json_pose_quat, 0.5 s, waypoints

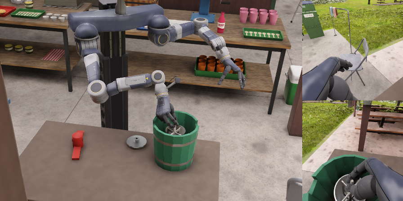R 610 56 218, 37 41 -83, 73 -68 -1, 0, tips 16 38 124, 24 50 125, 6 57 125, -10 43 56, -22 42 51. L 509 434 302, 40 -38 -84, -72 -69 -3, 96, tips 15 12 123, 21 -106 124, 4 -106 125, -13 -107 122, -28 -104 102. Base. Camera 1901 -690 1236, -77 37 -51, 42 91 3
{"right": {"position": [0.610, 0.056, 0.218], "rotation": [0.117, -0.879, -0.381, -0.263], "gripper": 0.000, "thumb": [0.016, 0.038, 0.124], "index": [0.024, 0.050, 0.125], "middle": [0.006, 0.057, 0.125], "ring": [-0.010, 0.043, 0.056], "little": [-0.022, 0.042, 0.051]}, "left": {"position": [0.509, 0.434, 0.302], "rotation": [0.101, 0.880, -0.378, 0.269], "gripper": 0.096, "thumb": [0.015, 0.012, 0.123], "index": [0.021, -0.106, 0.124], "middle": [0.004, -0.106, 0.125], "ring": [-0.013, -0.107, 0.122], "little": [-0.028, -0.104, 0.102]}, "base": [0.000, 0.000, 0.000]}

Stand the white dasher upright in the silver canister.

{"right": {"position": [0.610, 0.056, 0.206], "rotation": [0.117, -0.880, -0.380, -0.261], "thumb": [0.016, 0.048, 0.121], "index": [0.023, 0.049, 0.125], "middle": [0.006, 0.049, 0.121], "ring": [-0.011, 0.042, 0.056]}, "left": {"position": [0.509, 0.433, 0.302], "rotation": [0.099, 0.882, -0.375, 0.266]}}
